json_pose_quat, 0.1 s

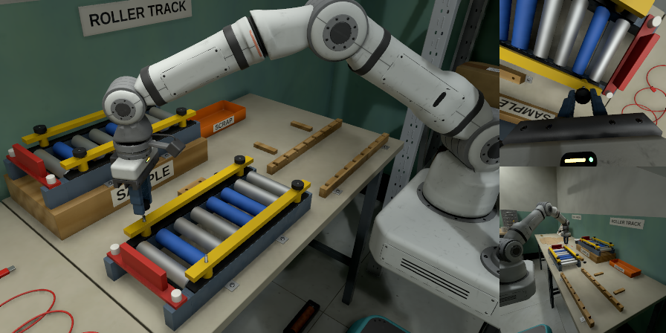R 526 507 136, 0 -1 -100, -53 85 -1, 28. Base. Camera -51 850 622, 55 -65 -52, -75 -66 2
{"arm": {"position": [0.526, 0.507, 0.136], "rotation": [0.001, 0.273, -0.962, 0.004], "gripper": 0.028}, "base": [0.000, 0.000, 0.000]}

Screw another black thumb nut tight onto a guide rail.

{"arm": {"position": [0.526, 0.509, 0.127], "rotation": [0.001, 0.284, -0.959, 0.003], "gripper": 0.019}, "base": [0.000, 0.000, 0.001]}
